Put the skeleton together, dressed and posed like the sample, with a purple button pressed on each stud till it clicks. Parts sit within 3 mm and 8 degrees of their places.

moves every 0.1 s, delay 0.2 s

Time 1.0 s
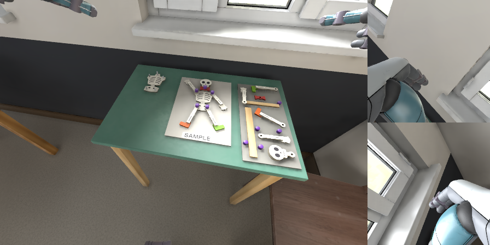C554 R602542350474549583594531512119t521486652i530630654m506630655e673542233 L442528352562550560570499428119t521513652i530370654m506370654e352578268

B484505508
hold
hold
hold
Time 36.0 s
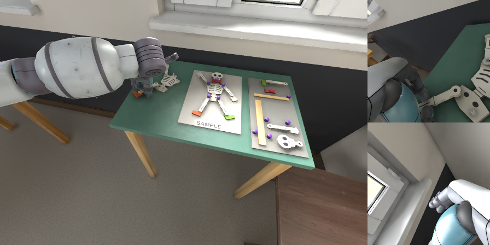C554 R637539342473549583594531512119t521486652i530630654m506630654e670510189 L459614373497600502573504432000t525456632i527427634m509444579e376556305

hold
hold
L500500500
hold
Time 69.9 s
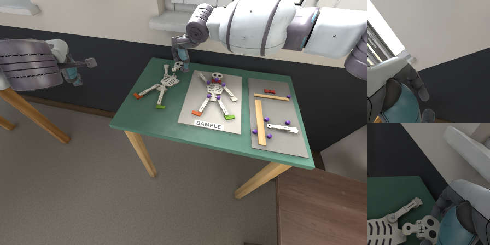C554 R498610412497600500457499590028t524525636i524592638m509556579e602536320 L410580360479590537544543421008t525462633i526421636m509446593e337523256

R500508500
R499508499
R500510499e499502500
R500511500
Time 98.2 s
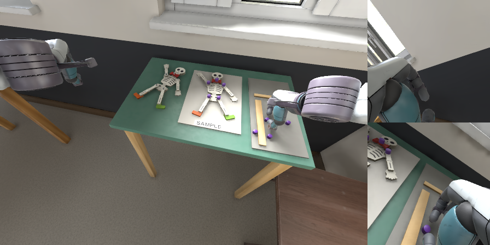C554 R582615335501600499528500596012t524535633i526581635m509554593e668528248 L410580360479590537544543421008t525462633i526421636m509446593e337522256

hold
R500501500
Ri500499500
Rt500504500i501496501
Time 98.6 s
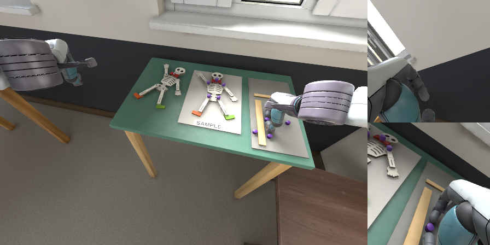C554 R582618336501600500528500596011t524536633i526580635m509555593e667529249 L410580360479590537544543421008t525462633i526421636m509446593e337522256

hold
Ri500496501
Rt500503500i500495500
Ri500495500
Rt500503500i501495500
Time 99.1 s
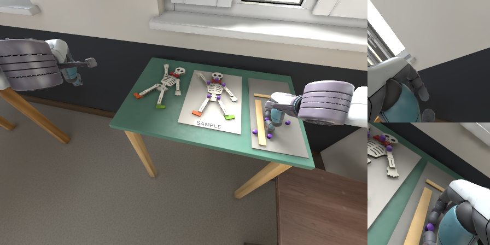C554 R582618336500600500528500596005t524540633i527576635m509555593e667529249 L410580360479590537544543421008t525462633i526421636m509446593e337522256

Rt500499499i500499500
Rt500501498i500499499m500499498
Rt500502498i500498499m500499496
Rt501504499i501497499
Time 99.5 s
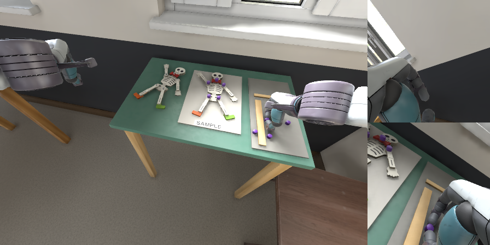C554 R582618336500600500528500596003t524540633i527573635m509555593e667529249 L410580360479590537544543421008t525462633i526421636m509446593e337522256

R500500500m500500496
Rm500500496
Ri500497499m500500496
Rt500503499m500500496
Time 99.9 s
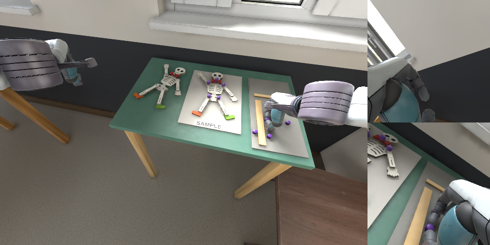C554 R582618336500600500528500596002t524541633i527572635m509554588e667529249 L410580360479590537544543421008t525462633i526421636m509446593e337522256

Rm500500496
R500498500
R500495500m500501497
R500491500
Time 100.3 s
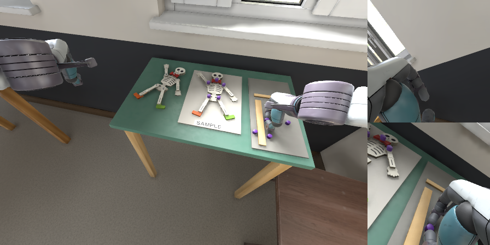C554 R582618336501600500528500596002t524541633i527572635m509554584e667529249 L410580360479590537544543421008t525462633i526421636m509446593e337522256

R500487500
R493481503e498492505
R480475509e492483522
R465477516
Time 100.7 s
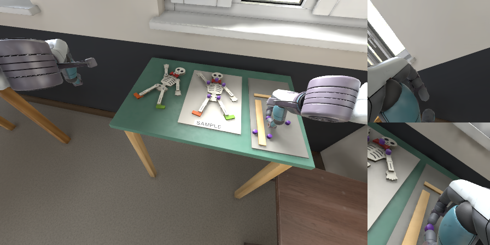C554 R582614336500600500528500596002t524541633i527572635m509555581e667528248 L410580360479590537544543421008t525462633i526421636m509446593e337522256

R455487520
R450496522e468488561
R450500521e464488560
R450500521e462490556
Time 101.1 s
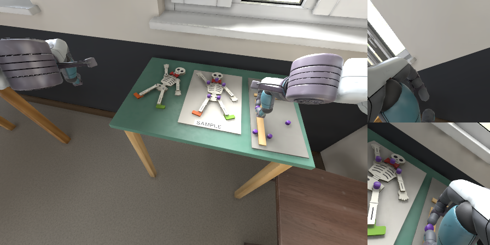C554 R570606341500600500528500596002t524541633i527572635m509555581e662522261 L410580360479590537544543421008t525462633i526421636m509446593e337522256

R450500521e459493553
R449500522e459495549
R450500521e458495545
R450500521e456498542
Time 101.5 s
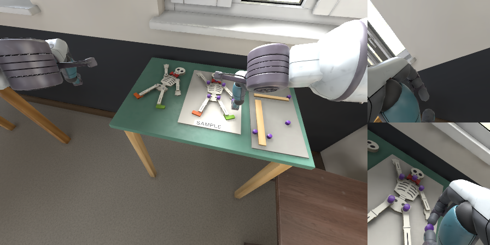C554 R547606351501600499528500596002t524541633i527572635m509555581e646518285 L410580360479590537544543421008t525462633i526421636m509446593e337522256

R450501521e456500539
R450499522e454500536
R450499522e454501533
R450499522e453499530
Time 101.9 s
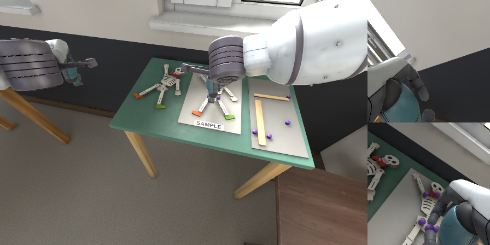C554 R527607359500600499528501596002t524541633i527572635m509555581e629517302 L410580360479590537544543421008t525462633i526421636m509446593e337522256

R450500521e454500527
R450500521e452503525
R450500521e454504522
R450501522e452504520
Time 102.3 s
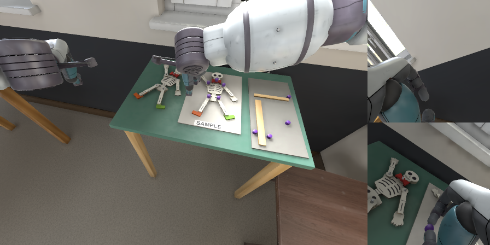C554 R507606368501600499528501596002t524541633i527572635m509555581e610517315 L410580360479590537544543421008t525462633i526421636m509446593e337522256

R450502522e451506518
R457509518e459509514
R470515513
R485516507
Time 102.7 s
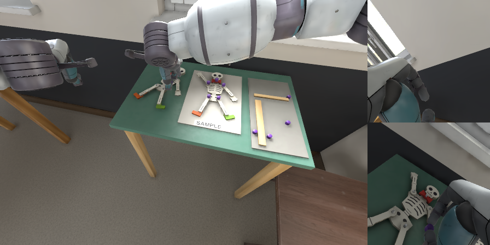C554 R487607377501600499528501596002t524541633i527572635m509555581e590519323 L410580360479590537544543421008t525462633i526421636m509446593e337522256

R495510503
hold
R500499500
hold
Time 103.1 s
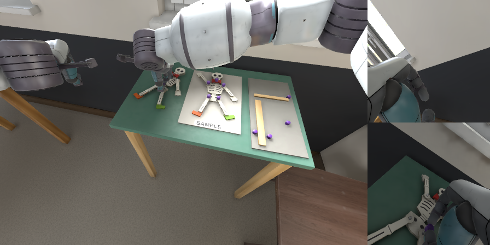C554 R481612379501600499528501596002t524541633i527572635m509555581e581523326 L410580360479590537544543421008t525462633i526421636m509446593e337522256

hold
R500503499
R499505497
R499506497
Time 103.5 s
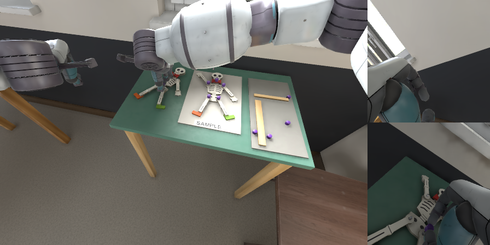C554 R481612379500600500528500596002t524541633i527572635m509555581e581523326 L410580360479590537544543421008t525462633i526421636m509446593e337522256

R499504499
R500504500
R500504500
R500505500
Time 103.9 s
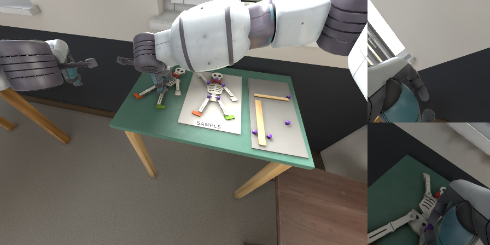C554 R481614379500600500528500596002t524541633i527572635m509555581e581525326 L410580360479590537544543421008t525462633i526421636m509446593e337522256

R500506500
hold
hold
hold
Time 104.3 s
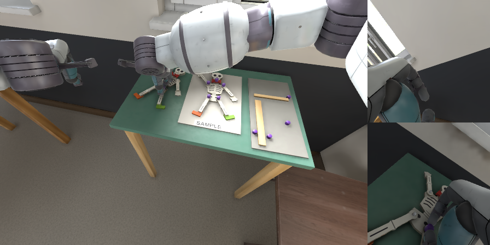C554 R481616378500600500528500596002t524541633i527572635m509555581e581526327 L410580360479590537544543421008t525462633i526421636m509446593e337523256

hold
Rt501501500i500498500
Rt500500501i500499500
Rt500499500i500501500
hold
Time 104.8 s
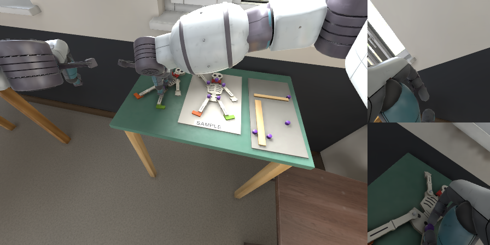C554 R481616378500600500528500596002t524541633i527572635m509555581e581526327 L410580360479590537544543421008t525462633i526421636m509446593e337523256

Rt500499499i500502499
Rt500498500i500502500
Rt500495500i499505500
Rt500496500m500500501
Rt500498500i499504500m500499506
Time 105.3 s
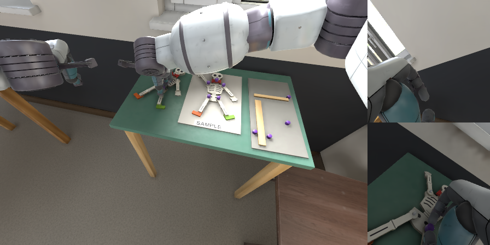C554 R481616378500600500528500596005t524539633i527574634m509555581e581526327 L410580360479590537544543421008t525462633i526421636m509446593e337522256

Rt500501500m500499509
R500496500m500499509
R500488500m500500506e502490499
R508478497503498501500t500498500i499502500e513485496
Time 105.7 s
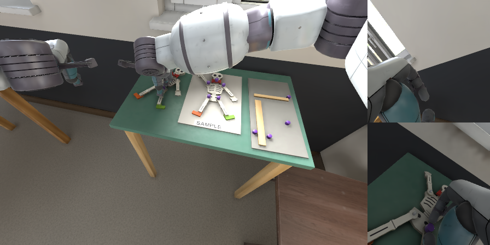C554 R481616378500600500528500596010t524536633i526579635m509554586e581526327 L410580360479590537544543421008t525462633i526421636m509446593e337522256

R521471492507494503500e534480489
R535474486511490504500i500502500m500500501e553484482
R543482484514487504500e563490476
R546493481515486502500e565500473
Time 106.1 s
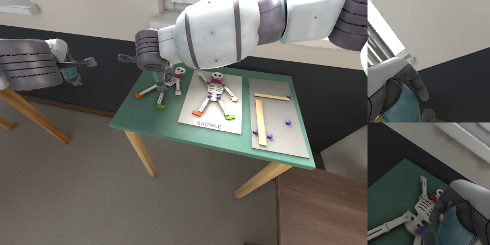C554 R483610378500600502527498596011t524536633i526580635m509554592e587520324 L410580360480591537544542421008t525462633i526421636m509446593e337522256

R547496481515486501500e564502469
R548498480514486499500e563503465
R551496480513485497500e563502459
R553497479511485495500e563500454
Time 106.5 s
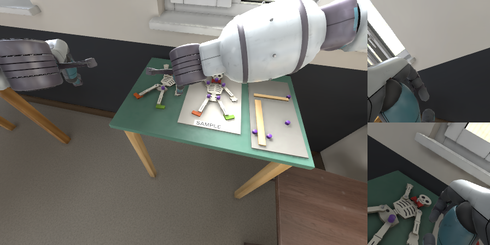C554 R501603371493597523507477597012t524535633i526582635m509554592e611519314 L410580360480591537544542421008t525462633i526421636m509446593e337523256

R555499479509485494500e559501449
R554499481507485492500e557497445
R554500481504485491500e555504439
R553501481502486490500e552508436
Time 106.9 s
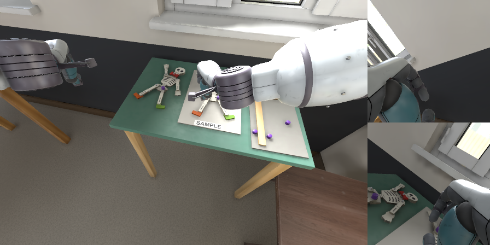C554 R522602364493592538486462591013t524535633i526582635m509554593e636519296 L410580360480590537544543421008t525462633i526421636m509446593e337523256

R554499481501486490500e549512430
R554501481499485489500e542514429
R554501482498485489500e538515427
R553501483496486490500e529514432
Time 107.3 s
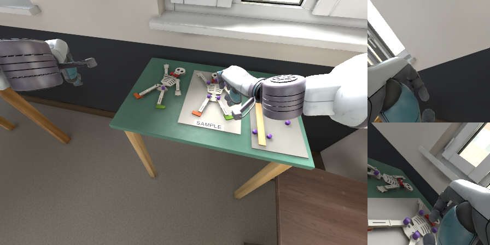C554 R543601356497591541462461584013t524535633i526582635m509554593e656521271 L410580360480590537544543421008t525462633i526421636m509446593e337523256

R551503484493486491500e522508441
R547502486491487492500
R542502488490488494500
R538503489489489495500e507505470
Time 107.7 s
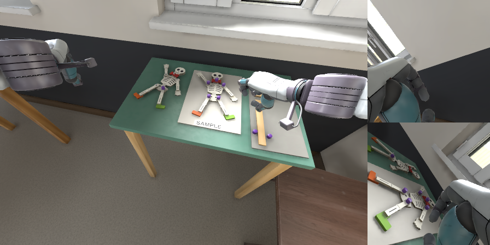C554 R565602348503593537441472576013t524535633i526582635m509554593e669527244 L410580360480590537544543421008t525462633i526421636m509446593e337523256

R537503490488489497500e504509476
R538504490486489498500e503511481
R539505490485489499500
R541508489484488500500
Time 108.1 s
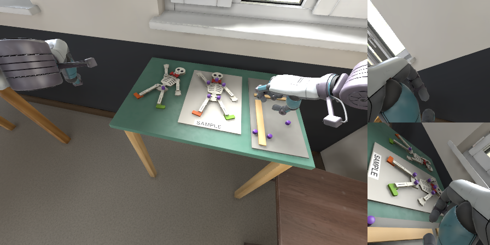C554 R581603343505597525428486568013t524535633i526582635m509554593e672528230 L410580360480591537544543421008t525462633i526421636m509446593e337522256

R539510490485488502500
R530516492488490503500
R519519495491493502500
R509514497
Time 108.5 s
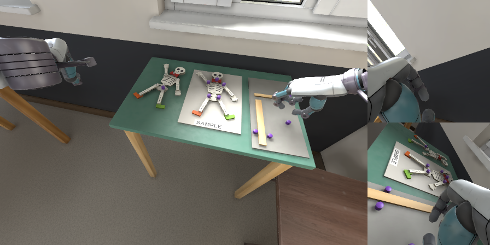C554 R597606338502600508418497557013t524535633i526582635m509554593e673531225 L410579360479590537544543421008t525462633i526421636m509446593e337522256

hold
hold
hold
R497504497
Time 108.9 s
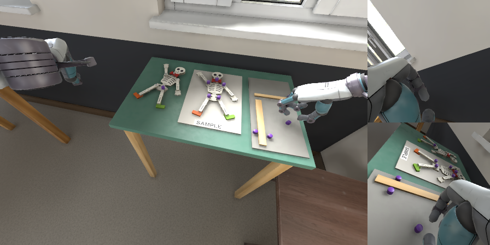C554 R602611336500600500415500552013t524535633i526582635m509554593e673531226 L410579360479590537544543421008t525462633i526421636m509446593e337522256

R494509493
R494512492
R496511495t500501500i500499500
R498510498t500502500
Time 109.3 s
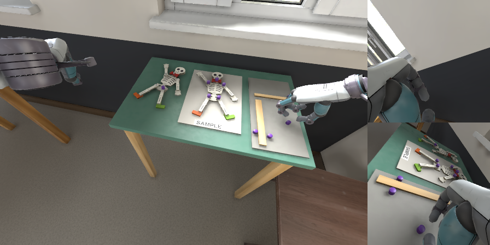C554 R601612335500600500415500552013t524535633i526582635m509554593e673531226 L410579360479590537544543421008t525462633i526421636m509446593e337522256

R500509500t500501500
R500506500i500499500
R500503500t500503499i500497499m500500497
Rm500499496
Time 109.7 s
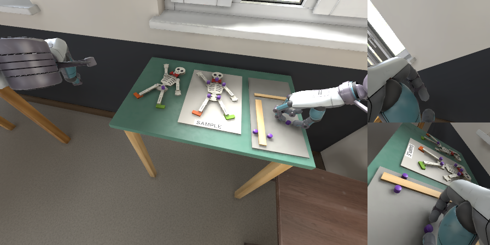C554 R600617333500600500415500552011t524536633i526581635m509554593e673532226 L410579360479590537544543421008t525462633i526421636m509446593e337522256

hold
Ri500499500m500500496
Ri500499500m500500496
Rt500501500m500500496
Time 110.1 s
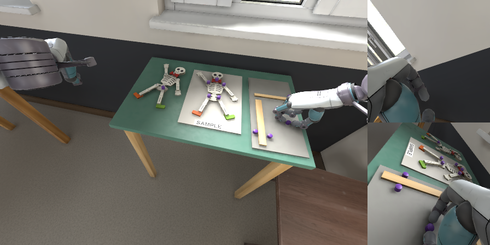C554 R600617333500600500415500552007t524539632i526578634m509553589e673532226 L410579360479590537544543421008t525462633i526421636m509446593e337522256

Rt500501500i500498500m500500496
Rt500502500
Rm500501497
Rt500502500i500499500m500501498
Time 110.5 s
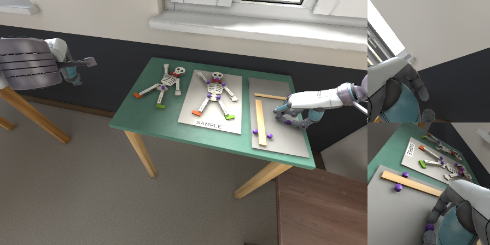C554 R600617333500600500415500552005t524539632i526577634m509553584e673532226 L410579360479590537544543421008t525462633i526421636m509446593e337522256

Ri500498500m500501498
Rt500502500m500501499
hold
hold
